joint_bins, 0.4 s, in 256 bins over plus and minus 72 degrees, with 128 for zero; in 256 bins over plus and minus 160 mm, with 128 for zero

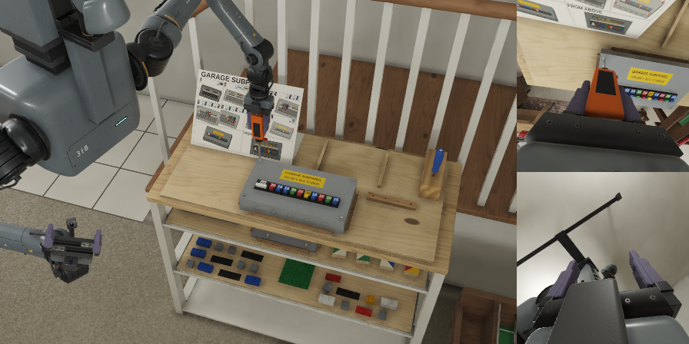R joints -43 23 -21 130 44 72 143, 240 -246 580, 38 0 92, 73 61 -30, 94. L joints 59 112 -109 109 -39 5 10, 142 579 253, 4 -13 -99, 96 28 0, 46. Torso joints 715. Base. Camera 1085 -641 1625, -43 55 -72, 81 59 -3

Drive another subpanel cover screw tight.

128 128 128 128 128 128 128 255 128 126 126 126 130 128 128 99 128 128 128 128
